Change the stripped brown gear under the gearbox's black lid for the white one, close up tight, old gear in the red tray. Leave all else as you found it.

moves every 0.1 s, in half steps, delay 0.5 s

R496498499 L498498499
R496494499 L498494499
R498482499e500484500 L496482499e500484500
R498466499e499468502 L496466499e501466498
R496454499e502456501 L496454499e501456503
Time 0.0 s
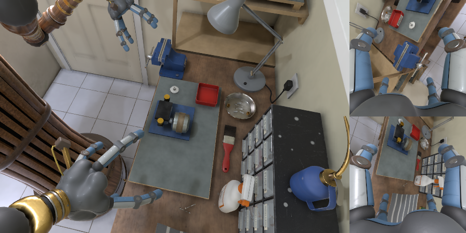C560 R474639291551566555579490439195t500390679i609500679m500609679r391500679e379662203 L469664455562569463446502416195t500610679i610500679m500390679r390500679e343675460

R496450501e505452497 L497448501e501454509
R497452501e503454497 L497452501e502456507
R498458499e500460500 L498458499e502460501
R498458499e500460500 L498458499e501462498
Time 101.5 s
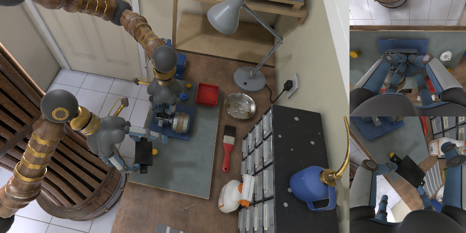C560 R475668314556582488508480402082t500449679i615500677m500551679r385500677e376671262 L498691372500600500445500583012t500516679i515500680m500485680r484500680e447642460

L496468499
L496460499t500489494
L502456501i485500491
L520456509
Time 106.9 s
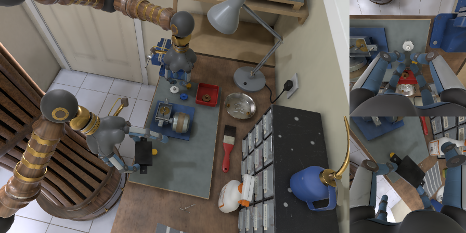C560 R475668313556582488508480402082t500449679i615500677m500551679r385500677e376671262 L511685407501600500445501583026t500523679i523500679m500477679r478500679e432635473

L497524501
L498540499
L498550499
L498546499
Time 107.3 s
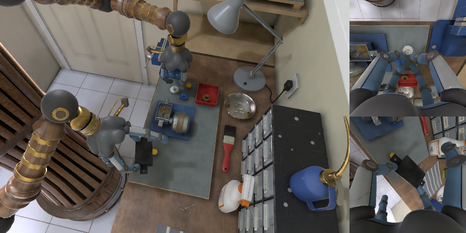C560 R476668313556582488508480402082t500449679i615500677m500551679r385500677e376671262 L509685408500600500445500583026t500523679i523500679m500477679r478500679e431636473

L498536499
L496526499
L498518499
L496510499
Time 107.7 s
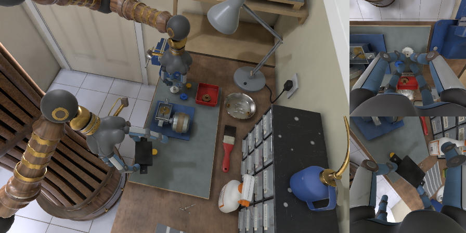C560 R475668314556582488508480402082t500449679i615500677m500551679r385500677e376671262 L509693408500600500445500583026t500523679i523500679m500477679r477500679e429638472

L496502499
hold
hold
Lt500494500i494500500m500506500r505500500
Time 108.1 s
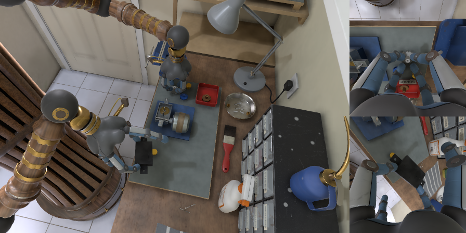C560 R475668313556582488508480402082t500449679i615500677m500551679r385500677e376671262 L510701408500600500445500583026t500523679i523500679m500477679r477500679e427640471

L498496499
Lt500494499i494500499m500506499r505500500
Lt500494500i493500499m500507499r505500500
Lt500495500i494500500r505500500
Lt500497500i495500500m500505500r505500500
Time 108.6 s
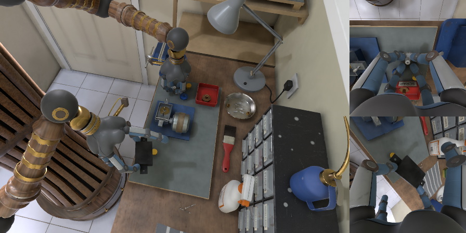C560 R475668313556582488508480402082t500449679i615500677m500551679r385500677e376671262 L509702408500600500445500583026t500523679i523500679m500477679r478500679e427641471

Li497500499m500503499r502500499
L496496499t500494496i492500495m500508495r507500495
L496482499t500490494i487500491m500514491r513500492
L498464499t500488493i484500490m500516490r516500491
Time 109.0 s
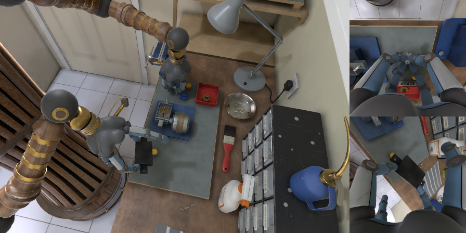C560 R475668313556582488508480402082t500449679i615500677m500551679r385500677e376671262 L510701408500600500445500583011t500515679i516500679m500484679r483500679e427640471

L498440499t500489494r515500492
L497420497
L491414482
L486420466
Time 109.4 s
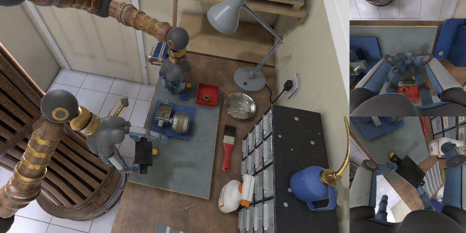C560 R475668313556582488508480402082t500449679i615500677m500551679r385500677e376671262 L509701408500600500445500583009t500514679i514500680m500485679r485500679e428640471

L478444440
L471470416
L469488405
L469496405e554504465
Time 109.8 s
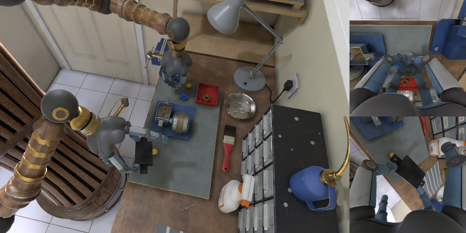C560 R475668313556582488508480402082t500449679i615500677m500551679r385500677e376671262 L509686407500600500445500583008t500514679i513500679m500486679r485500679e432636473

L469500411e558488473
L472504421e550496470
L479516449
L489524477
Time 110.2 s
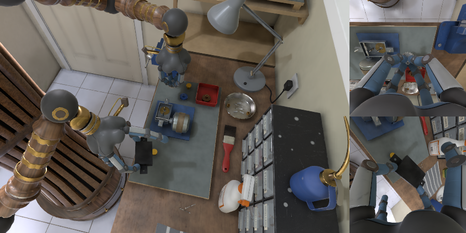C560 R475668313556582488508480402082t500449679i615500677m500551679r385500677e376671262 L505676392500600500445500583008t500514679i513500679m500486679r485500679e443637467

L494516492
hold
Li486501491r515499491
hold
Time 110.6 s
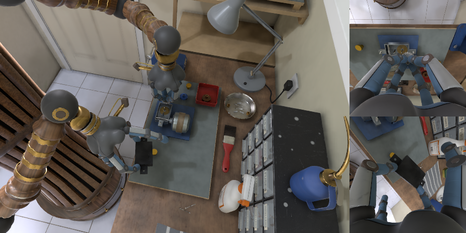C560 R475669313556582488508480402082t500449679i615500677m500551679r385500677e376671262 L499677374500600501445499583008t500514679i513500679m500486679r485500679e452637461

hold
L496506501
L495514503
L495514503t500493496i490501495m500511494r510499495
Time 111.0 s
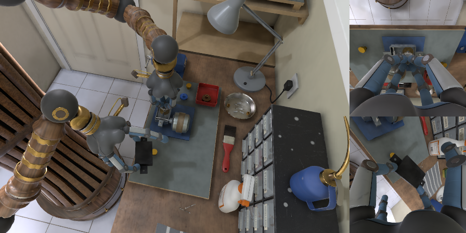C560 R475668314556582488508480402082t500449679i615500677m500551679r385500677e376671262 L498680372500600500445500583008t500514679i513500679m500486679r485500679e452638460

L497510501
L498510499
L498510499
hold
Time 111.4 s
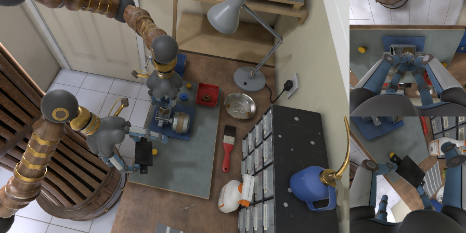C560 R475668313556582488508480402082t500449679i615500677m500551679r385500677e376671262 L498682372500600500445500583008t500514679i514500678m500486679r485500678e451638461

hold
hold
L496512499
L496526499
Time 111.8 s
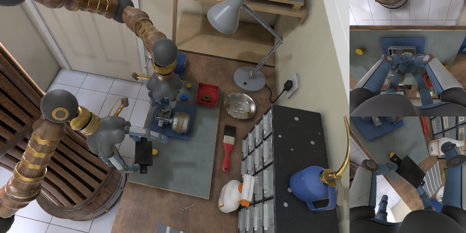C560 R475668313556582488508480402082t500449679i615500677m500551679r385500677e376671262 L498685372500600500445500583009t500514679i514500679m500486679r485500679e450639461

L498526499
L498518499
hold
hold
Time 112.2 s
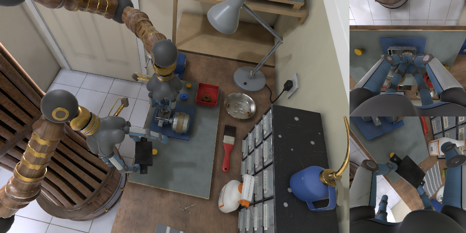C560 R475668313556582488508480402082t500449679i615500677m500551679r385500677e376671262 L498685372500600500445500583009t500514679i514500679m501486679r485500679e449639461

L498502499t500491495i488500493m499512493r511500493
Li487500493m499513493r512500493
Lt500493496i490500494m499510494r510500494
Lt500498499i497500499m500504499r503500499
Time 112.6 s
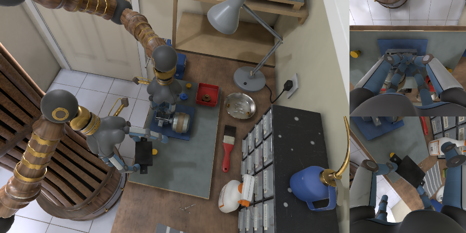C560 R475668313556582488508480402082t500449679i615500677m500551679r385500677e376671262 L498691372500600500445500583009t500514679i514500679m501486679r485500679e447641461

Lt500501500i501500500m500499500r499500500
Lt500501500i501500500m500499500r499500500
Lt500502500i502500500m500498500r498500500
Lt500502500i502500500m500498500r497500500
L496496501t500503500i503500500m500497500r497500500
L496482501
L498466499
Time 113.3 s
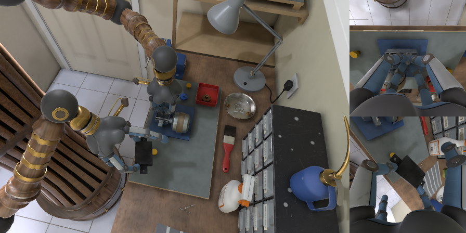C560 R475668313556582488508480402082t500449679i615500677m500551679r385500677e376671262 L498691372500600500445500583012t500516679i516500679m501484679r484500679e447641461

L501446503
L511436512
L530458535m499500500
L550486557
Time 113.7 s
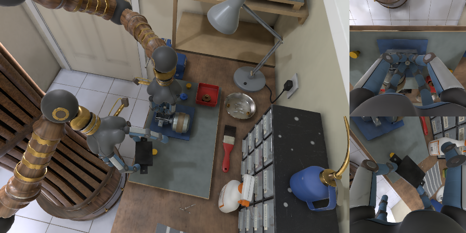C560 R475668313556582488508480402082t500449679i615500677m500551679r385500677e376671262 L498690372500600500445500583017t500518679i518500679m501482679r481500679e448640461

L559502568
L559508568
L555512563
L546516551
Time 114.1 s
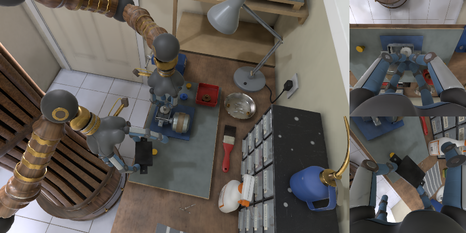C560 R475668313556582488508480402082t500449679i615500677m500551679r385500677e376671262 L502679376500600500445500583018t500519679i519500679m501481679r481500679e451636463

L529522533
L512522515
L503512505
hold
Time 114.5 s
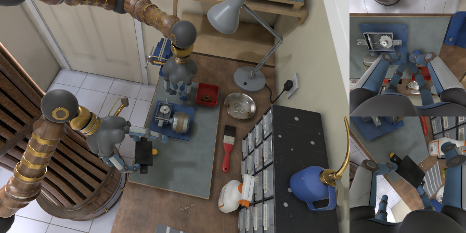C560 R475668314556582488508480402082t500449679i615500677m500551679r385500677e376671262 L516681391499600500445500583018t500519679i519500679m500481679r481500679e449631468

L496498499
hold
L496500499t500502500i502500500m500498500r498500500
L498510499t500505500i505500500m500495500r495500500
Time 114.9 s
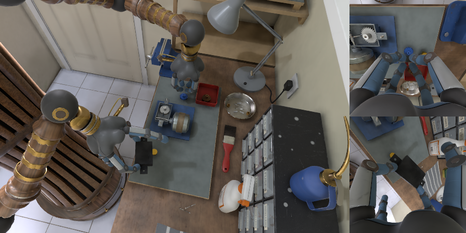C560 R475668313556582488508480402082t500449679i615500677m500551679r385500677e375671262 L520685396499600500445500583018t500519679i519500679m500481679r481500679e447631469

L498522499
L497538501
L499548502
L500544500
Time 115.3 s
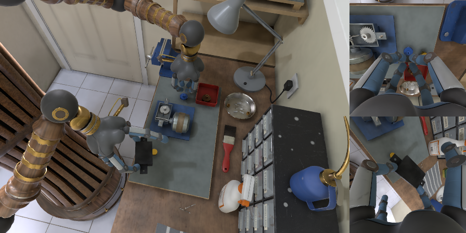C560 R475668313556582488508480402082t500449679i615500677m500551679r385500677e375671262 L520686396500600500445500583019t500519679i519500679m500481679r481500679e447631469

L496534499
L496526499
L496520499
hold
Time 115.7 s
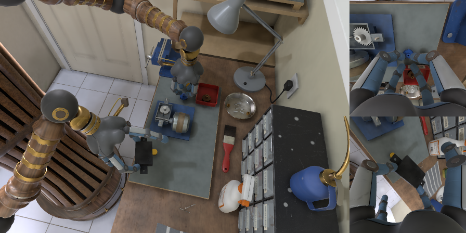C560 R475668313556582488508480402082t500449679i615500677m500551679r385500677e376671262 L521694396500600500445500583028t500524679i524500679m500476679r476500679e445634468

L497500501
hold
hold
Lt500496500i496500500m500503500r502500500
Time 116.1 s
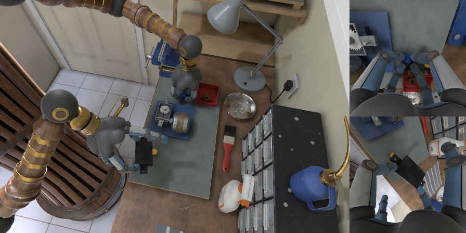C560 R475668313556582488508480402082t500449679i615500677m500551679r385500677e375671262 L520701396500600500445500583028t500524679i524500679m500476679r476500679e444636467

Lt500494500i494500500m500506500r505500500
Lt500494500
Lt500494499i499500499m500506499r505500500
Lt500494500m500507499r501500500
Lt500499499i498500499m500502499r502500499
